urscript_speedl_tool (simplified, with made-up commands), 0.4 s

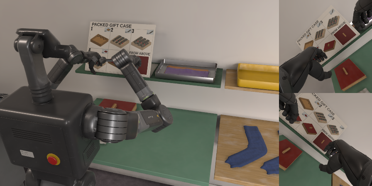R -71 596 1250, 11 93 36, 18 -37 91, 49, tips 15 15 124, 21 79 125, 4 79 125, -13 79 122, -28 81 109. L -255 595 1309, 12 93 36, -38 37 -85, 49, tips 15 -15 124, 21 -79 126, 4 -79 125, -13 -79 121, -28 -81 109. Base. Camera 1788, -2 50 86, 100 5 0

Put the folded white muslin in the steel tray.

right: speedl(in_tool([0.003, 0.000, 0.000, 0.00, 0.00, 0.00]), a=5)
right: rq_move(126)
right: set_thumb([0.000, 0.000, 0.000])
right: set_index([0.000, 0.000, 0.000])
right: set_middle([0.000, 0.000, 0.000])
right: set_ring([0.000, 0.000, 0.000])
right: set_little([0.000, 0.000, 0.000])
left: speedl(in_tool([-0.003, 0.001, 0.000, 0.00, 0.00, 0.00]), a=5)
left: rq_move(125)
left: set_thumb([0.000, 0.000, 0.000])
left: set_index([0.000, 0.000, 0.000])
left: set_middle([0.000, 0.000, 0.000])
left: set_ring([0.000, 0.000, 0.000])
left: set_little([0.000, 0.000, 0.000])
set_base([-0.078, 0.250, 0.006])
